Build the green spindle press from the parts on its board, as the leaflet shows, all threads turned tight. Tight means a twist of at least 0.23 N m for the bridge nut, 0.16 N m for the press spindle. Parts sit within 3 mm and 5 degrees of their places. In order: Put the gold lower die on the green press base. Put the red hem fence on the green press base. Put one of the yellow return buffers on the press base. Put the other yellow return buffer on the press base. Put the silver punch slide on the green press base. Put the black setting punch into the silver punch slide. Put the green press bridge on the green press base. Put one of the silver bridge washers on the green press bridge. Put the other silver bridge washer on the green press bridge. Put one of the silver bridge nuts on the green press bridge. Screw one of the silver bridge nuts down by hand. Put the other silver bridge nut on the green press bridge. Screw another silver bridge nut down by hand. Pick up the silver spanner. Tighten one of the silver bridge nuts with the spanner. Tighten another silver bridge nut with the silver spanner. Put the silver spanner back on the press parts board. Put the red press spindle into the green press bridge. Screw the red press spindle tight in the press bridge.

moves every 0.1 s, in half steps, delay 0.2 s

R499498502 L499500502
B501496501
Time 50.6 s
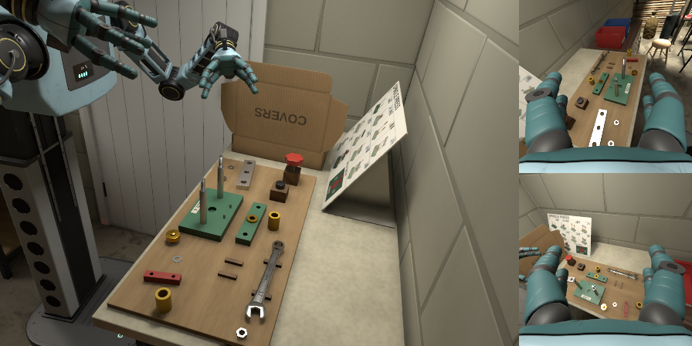C532 R454533392593535512510509401112t519434631i519566631m481566631r481434631e378581359 L483577479515537408401514490112t519566631i519434631m481434631r481566631e428606564

B503487503
R498500499 L498498499 B506474506
B509462509
B512452511
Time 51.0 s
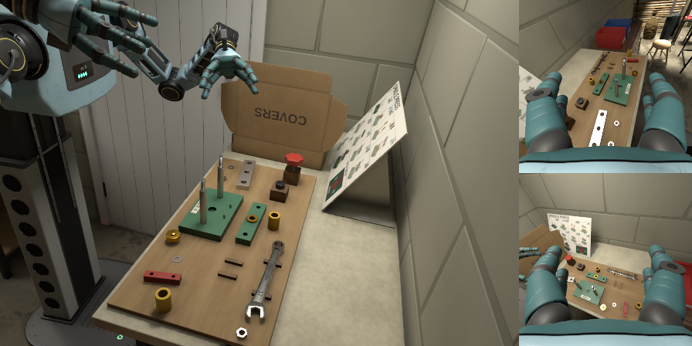C532 R455533391593535513510508401112t519434631i519566631m481566631r481434631e379581357 L483577478515537408402513489112t519566631i519434631m481434631r481566631e428606563

B514444512
B515440513
B515440514
B514443513
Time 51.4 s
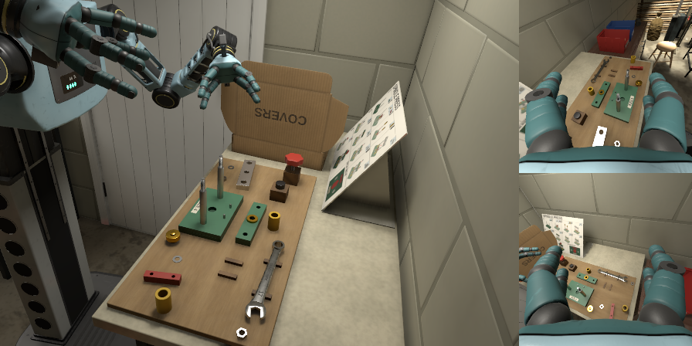C532 R459534371592535516514509401112t519434631i519566631m481566631r481434631e384581338 L485577459518537409402513486112t519566631i519434631m481434631r481566631e427606545

B512448512
B510457510
B508468507
B505480504
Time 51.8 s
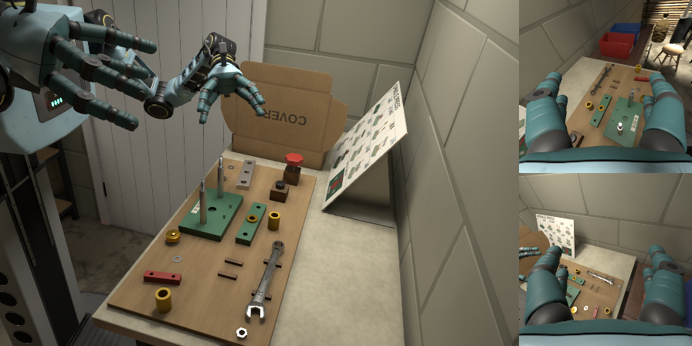C532 R465534350592535519517509402112t519434631i519566631m481566631r481434631e391581314 L487577439522537410403514482112t519566631i519434631m481434631r481566631e427606523

hold
hold
hold
hold
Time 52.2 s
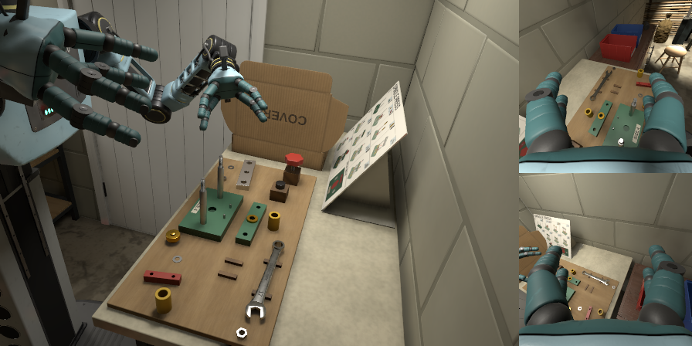C532 R467534344591535520518509402112t519434631i519566631m481566631r481434631e394581305 L488577433522537410403514481112t519566631i519434631m481434631r481566631e426606514

hold
hold
hold
hold
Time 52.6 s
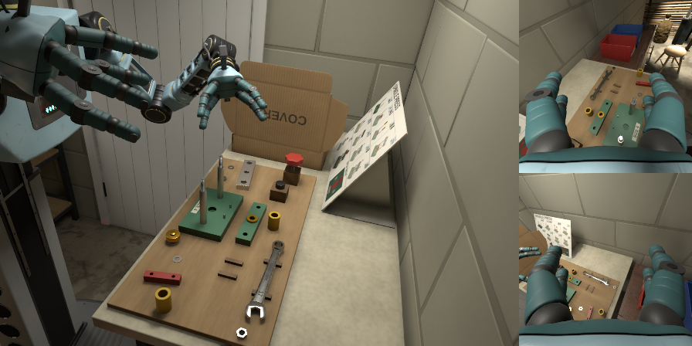C532 R467534345591535520518509402112t519434631i519566631m481566631r481434631e394581305 L488577434522537410403513481112t519566631i519434631m481434631r481566631e427606514

hold
hold
hold
R511518512498494507500t500502500i500498500m500498500r500502500 L511512512506488507500t500498500i500503500m500503500r500497500
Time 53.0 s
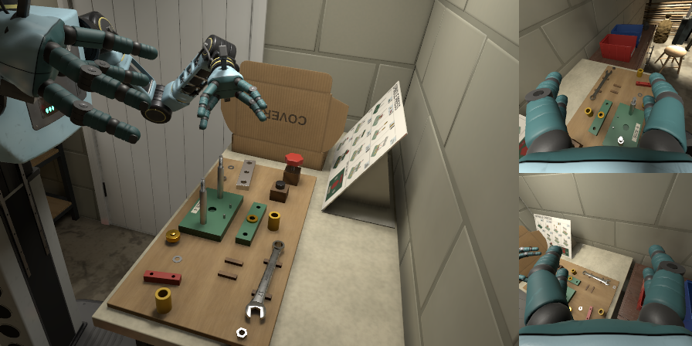C532 R467533345591535520518509402112t519434631i519566631m481566631r481434631e394581305 L488577434522537410403514481112t519566631i519434631m481434631r481566631e427606514

R527536524496484516500t500512500i500488500m500488500r500512500 L527526526515472517500t500488500i500512500m500512500r500488500
R553556546489470530500 L554540550524446529500t500488500i500512500m500512500r500488500
R570566562483460539500t500511500i500489500m500489500r500511500 L578548569530422538500t500489500i500511500m500511500r500489500e518476520
R571570566480458544500t500511499i500490499m500490499r500510499e494368462 L586548575528412536500t500489500i500511500m500511500r500489500e519480511
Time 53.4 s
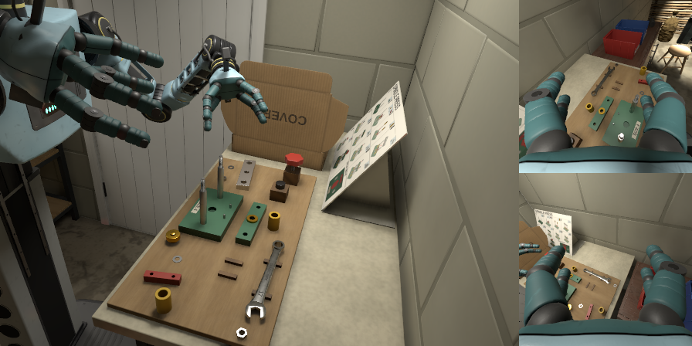C532 R468536346590538522521509403108t519438632i519562632m481562632r481438632e394581305 L490578435526540412403511477108t519562631i519438631m481438631r481562631e427606515

R562568554482462542500t500511500i500489500m500489500r500511500e521390478 L583546572522410529500t500489500i500511500m500511500r500489500
R553566546483464537500t500511500i500489500m500489500r500511500e569452503 L577542567516412523500t500489500i500511500m500511500r500489500
R550570549479460538500t500512500i500488500m500488500r500512500e617500530 L583546572512404515500t500489500i500511500m500511500r500489500
R552582565472454542500t500512500i500489500m500489500r500511500e647516551 L590550576509394510500t500489500i500511500m500511500r500489500
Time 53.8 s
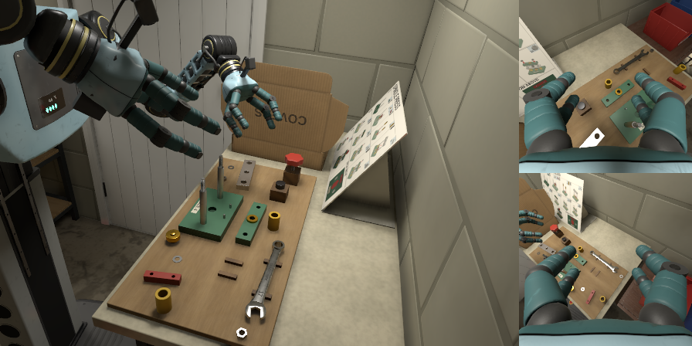C532 R480548357571561536541506409075t519455631i519547631m481547631r481453631e394564300 L504587447551560438423499436075t519545631i519453631m481453631r481547631e429603517

R549590576462448545500t500512500i500489500m500489500r500511500 L585552571505400503500t500489500i500511500m500511500r500489500e514500484
R540596583458446544500t500512500i500488500m500488500r500512500 L567548559503418495500t500495500i500510500m500510500r500490500e513490501
R527596582453444541500t500505500i500488500m500488500r500512500 L541532539500446494500t500496500i500505500m500505500r500495500e509486512
R515598581452444537500t500505500i500494500m500494500r500506500e604484574 L518518522t500497499i500503499m500503499r500497499
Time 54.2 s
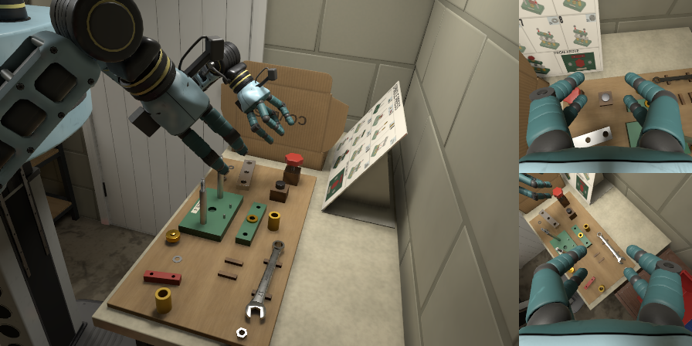C532 R488561365545580540561505421048t519470631i519534631m481534631r481466631e413565306 L518595458570566473466499406050t519532631i519466632m481466632r481534632e431603514

R502598578449444534500t500501500e588466568 Lt500492498i500509498m500509498r500491498
R492600574448446530500t500506499i500493498m500493498r500507498e574450561 Lt500499500i500502500m500502500r500499500
R482600573447448526500t500501500i500497500m500497500r500503500e566448562
R472600569448450522500t500504499i500493498m500493498r500507498e557446560
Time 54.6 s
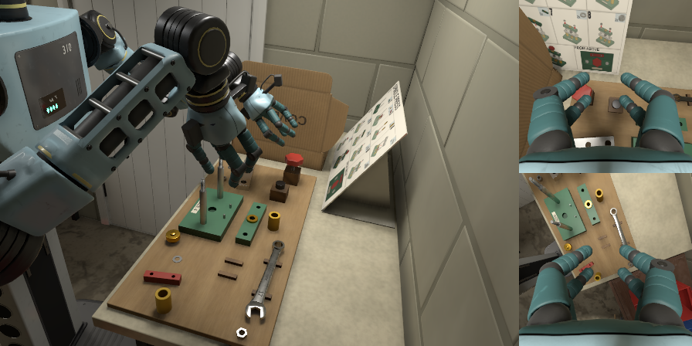C532 R490577378516595526581502442035t519475631i519526631m481526632r481474632e431564317 L522599462575564486482500402037t519526630i519473631m481473631r481527631e432601515

R461602566461462516500t500499500i500501500m500501500r500499500e541460547 Li500498500m500498500r500501500
R450602563 Lt500501500
R436602558
R424602557
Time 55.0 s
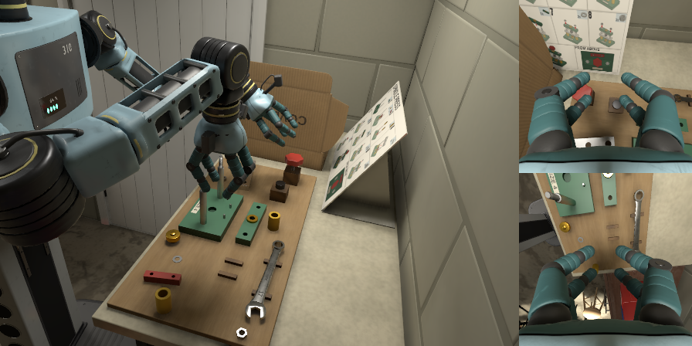C532 R486593389501600502593500464027t519478631i519522630m481522630r481478630e440556326 L522599462575564487483500402041t519528631i519471631m481471631r481529631e432602515

R411600556
R403598556
R400594553
R403588548
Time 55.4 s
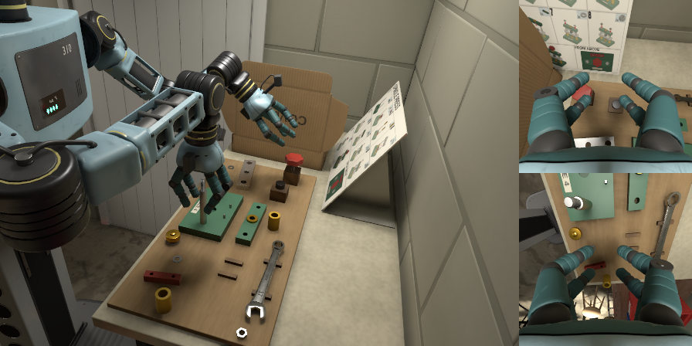C532 R474609397500600500594500466030t519477631i519523631m481523631r481477631e442560329 L522599462575564486482500402042t519529631i519471631m481471631r481529631e433602515

R424580534
R448568522
R471548509
R486526504500500500500
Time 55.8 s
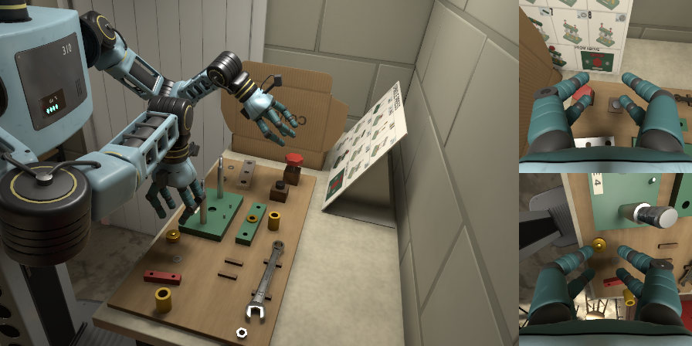C532 R461623404500600500594500466030t519477631i519524631m481524631r481477631e441567330 L522599462575564486482500402042t519529631i519471631m481471631r481529631e433602515

hold
hold
hold
hold
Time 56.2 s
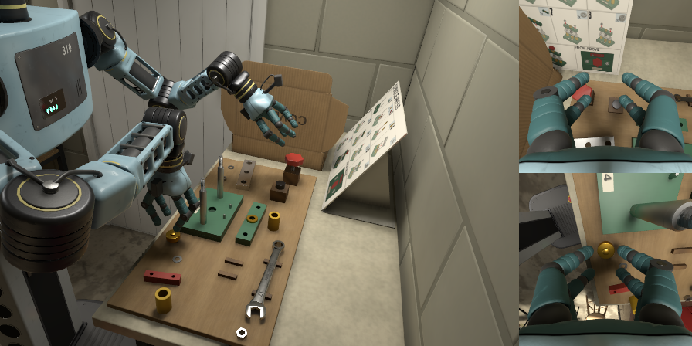C532 R458628405500600500594500466030t519477631i519524631m481524631r481477631e441570331 L522599462575564486482500402042t519529631i519471631m481471631r481529631e433602515

hold
hold
L496498499
R498498499
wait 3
R499510498t500501500i500498500m500498500r500502500
R499520498t500507498i500490497m500490497r500510497
R499536498t500503499i500496499m500496499r500504499
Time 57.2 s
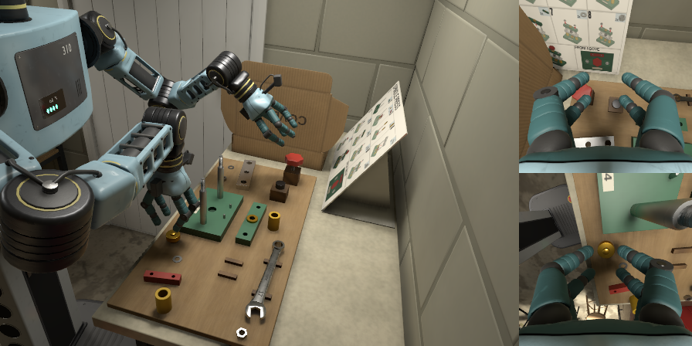C532 R458628405500600500594500466030t519477631i519523631m481523631r481477631e441570331 L522599462575564486482500402042t519529631i519471631m481471631r481529631e432602515

R500546500t500508498i500488497m500488497r500512497
R498548501t500497502i500504502m500504502r500496502
R498544501
hold
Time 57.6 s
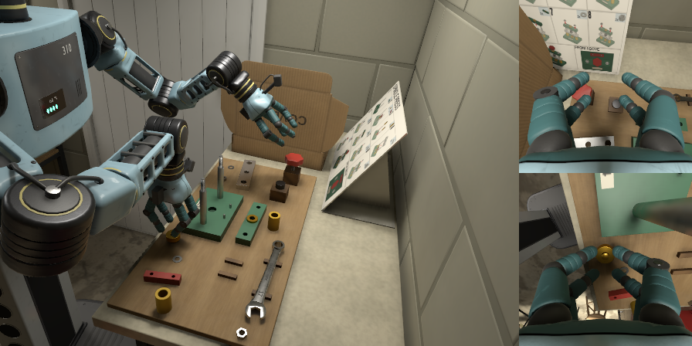C532 R459633405500600500594500466016t519483629i519515629m481515629r481485629e440572331 L522599462575564486482500402042t519529631i519471631m481471631r481529631e432602515

R498516499t500498500
hold
hold
hold
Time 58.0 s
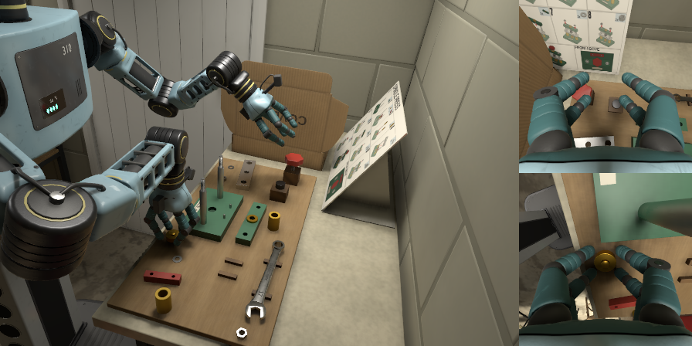C532 R459638405500600500594500466027t519478631i519521631m481521631r481479631e440574332 L522599462575564486482500402042t519529631i519471631m481471631r481529631e432602515

hold
Rt500505500i500495500m500495500r500505500
hold
Rt500505500i500495500m500495500r500505500
Rt500505500i500495500m500495500r500505500
Rt500505500i500495500m500495500r500505500
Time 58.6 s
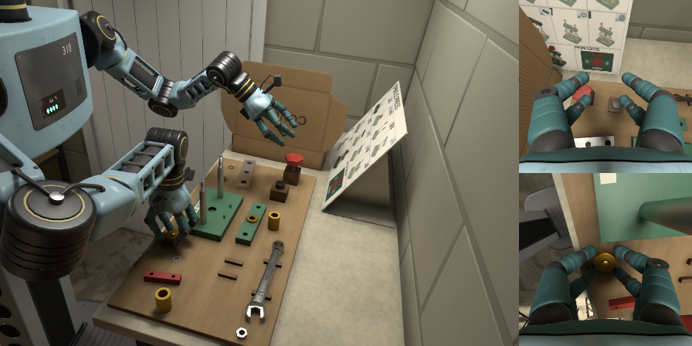C532 R459638405500600500594500466021t519482631i519519631m481519631r481481631e440574331 L522599462575564486482500402042t519529631i519471631m481471631r481529631e432602515

Rt500505500i500495500m500495500r500505500
Rt500505500i500495500m500495500r500505500
Rt500499500i500499500m500499500r500505500
Rt500502499i500495498m500495498r500505498
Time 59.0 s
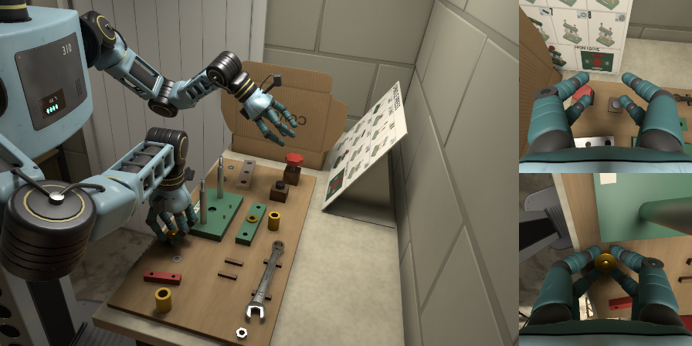C532 R459638405500600500594500466010t519487631i519514631m481513631r481487631e440574331 L522599462575564486482500402042t519529631i519471631m481471631r481529631e432602515

Rt500506497i500490496m500490496r500509496
Rt500508497i500489495m500488495r500510495
Rt500505498i500492496m500492496r500507496
R498498501r500507497
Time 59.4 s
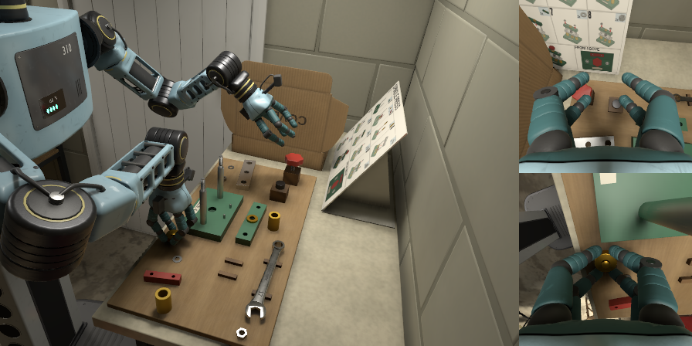C532 R459638405500600500594500466008t519488631i519512631m481512631r481489631e440574331 L522599462575564486482500402042t519529631i519471631m481471631r481529631e432602515

Rm500493497
hold
hold
hold
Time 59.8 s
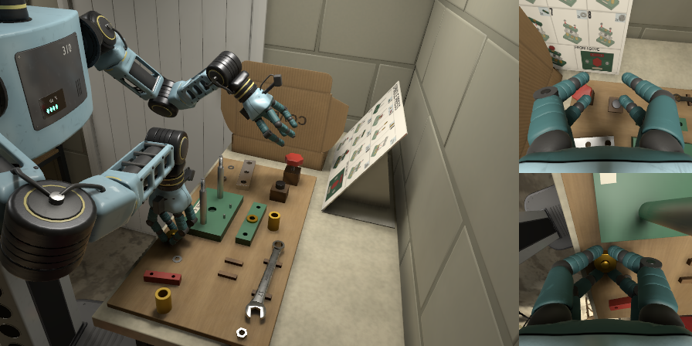C532 R459638405500600500594500466005t519489630i519511630m481510630r481489631e440574331 L522599462575564486482500402042t519529631i519471631m481471631r481529631e432602515

hold
R498492501
R498478501t499505498i500492497r500509496
R498452501m500492497
R498422499
R498400499i500491497
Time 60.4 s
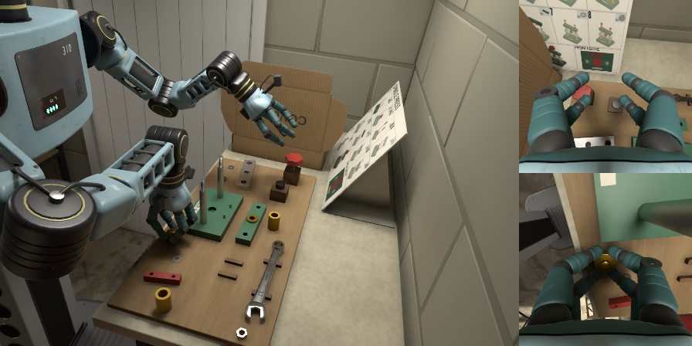C532 R459637405500600500594500466005t519490630i519511630m481511630r481489630e440574332 L522599462575564486482500402042t519529631i519471631m481471631r481529631e432602515

R498384499i500490496m500491496r500509496
R503380505500504500500t500506498i500489496m500489496r500511496
R510376514500510500500t500507497i500489495m500489495r500511495
R525378531500520500500
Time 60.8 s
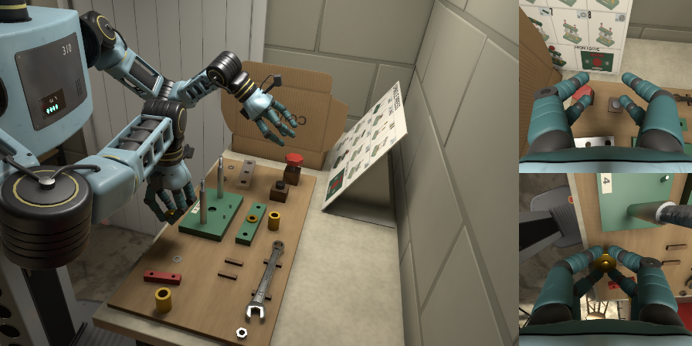C532 R459622405500600500594500466005t519490630i519511630m481511630r481490630e441568331 L522599462575564486482500402042t519529631i519471631m481471631r481529631e432602516

R538378552500532500500
R551394569501542502500
R558422580501548502500e543440586
R561464583500552500500e535452588
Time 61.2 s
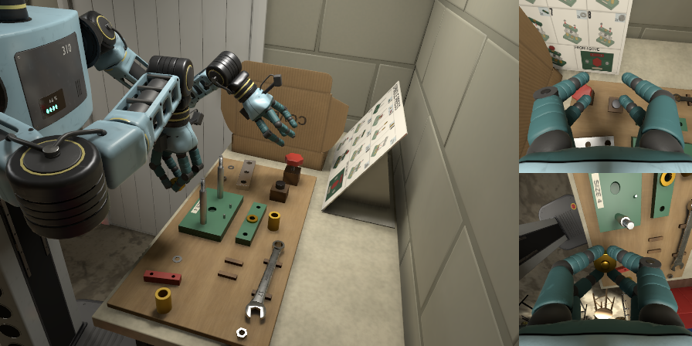C532 R463603410500600500589500455003t519491630i519510630m481510630r481490630e445560335 L522599462575564486483500402042t519529631i519471631m481471631r481529631e432602515

R563504583499552498500e529470588
R556540574499548498500e521496581
R546568558501538498500
R531590540501526498500
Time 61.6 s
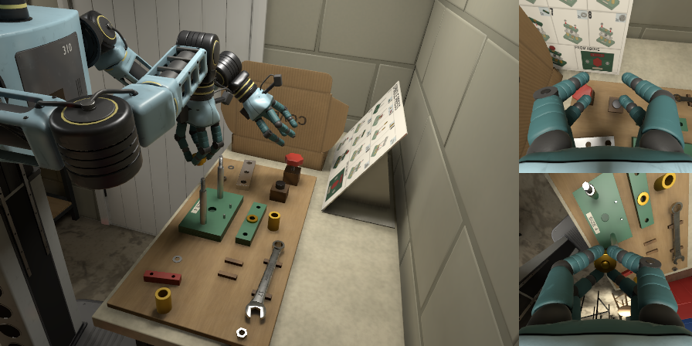C532 R473597423499600500574501433002t519491630i519510630m481509630r481490630e451553349 L522599462575564486483500402042t519529631i519471631m481471631r481529631e432602515

R516606521
R506616507
R500620500
R497612497 L498498499
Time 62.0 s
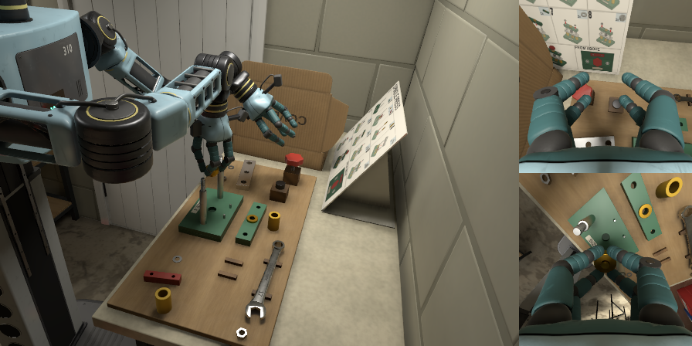C532 R478610430499600500564500423002t519491630i519510630m481509630r481490630e453557357 L522599462575564486483500402042t519529631i519471631m481471631r481529631e433602515

R497598497
R497572497
R495544497
hold
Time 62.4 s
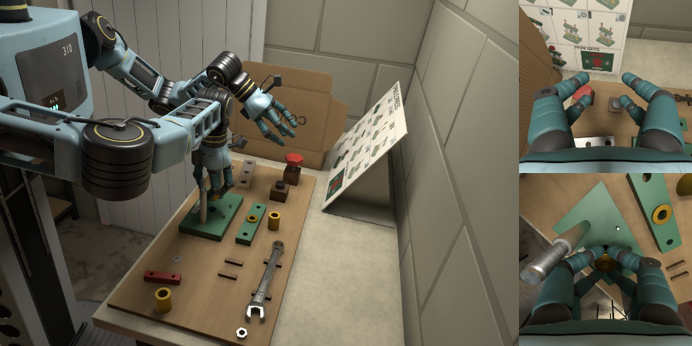C532 R478627430499600500563500423002t519491630i519510630m481509630r481490630e452564358 L522599462575564486482500402042t519529631i519471631m481471631r481529631e433602515

hold
hold
hold
R499500498
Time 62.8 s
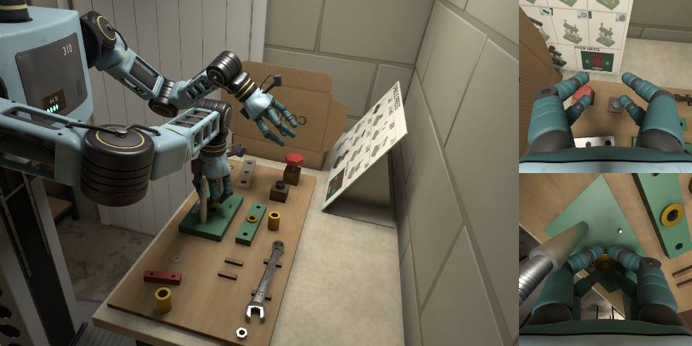C532 R478631430500600500564500423002t519491630i519510630m481509630r481490630e452567358 L522599462575564486482500402042t519529631i519471631m481471631r481529631e433602516

R499504498
R499508498
R499514498
R499514498
R498514501
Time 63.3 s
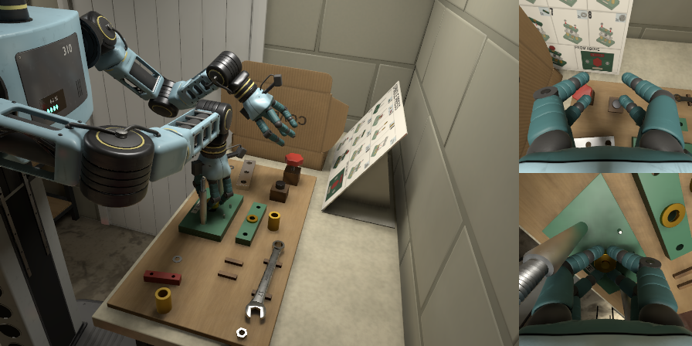C532 R478632430500600500564500423002t519491630i519510630m481509630r481490630e452567358 L522599462575564486482500402042t519529631i519471631m481471631r481529631e433602516

R498512501
R498512499
R500512500
R500512500
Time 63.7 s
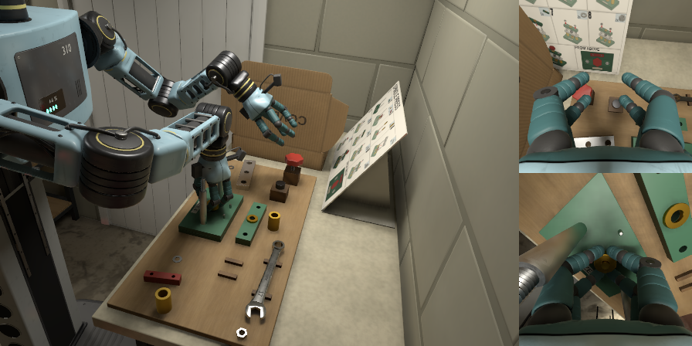C532 R478634430500600500564500423002t519491629i519509630m481509630r481490630e451568359 L522598462575564486482500402042t519529631i519471631m481471631r481529631e433602516

hold
hold
hold
hold
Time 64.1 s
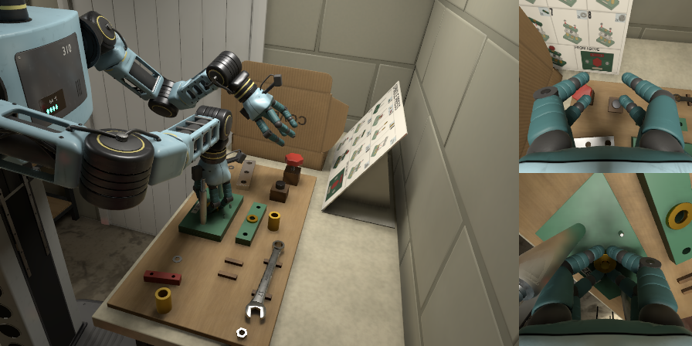C532 R478636430500600500564500423002t520491629i519509630m481509630r481490630e451569359 L522599462575564486482500402042t519529631i519471631m481471631r481529631e433602515

Rt499503499i500492497m500492497r500509497
Rt499497500i500500499m500500499r500500499
Rt499489501i500509501m500509501r500491501
Rt499488501i500512501m500512501r500488501
Rt499488501i500513501m500513501r500488501
R498500499t500492501i500511501m500511501r500490501
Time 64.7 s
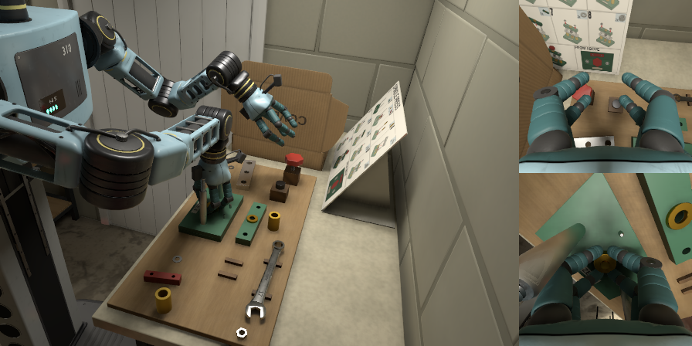C532 R478636430500600500564500423007t519488630i519511630m481511630r481488630e451569359 L522599462575564486482500402042t519529631i519471631m481471631r481529631e433602515

Rt500495501i500508501m500508501r500492501
Rt500497501i500506501
Rt500502499i500496499m500496499r500504499
Rt500508497i500486496m500486496r500514496
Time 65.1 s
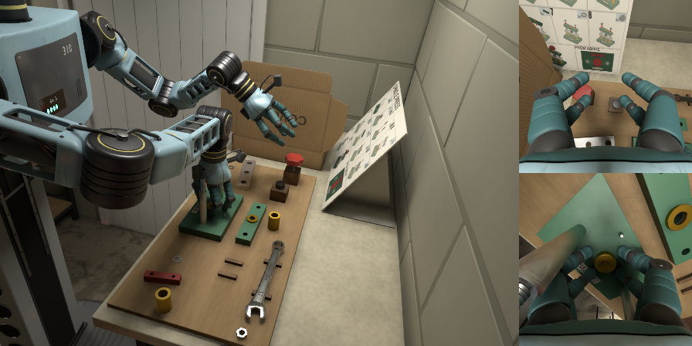C532 R478635430500600500564500423031t518476631i519524631m481524631r481477631e451569359 L522599462575564486482500402042t519529631i519471631m481471631r481529631e433602516

R498500499t500514495i500477492m500477492r500523492
Rt500514496i500478492m500478492r500522492
R498490499t500495503i500508503m500509503r500491503
R498476499t500490504i500515505m500515505r500486504
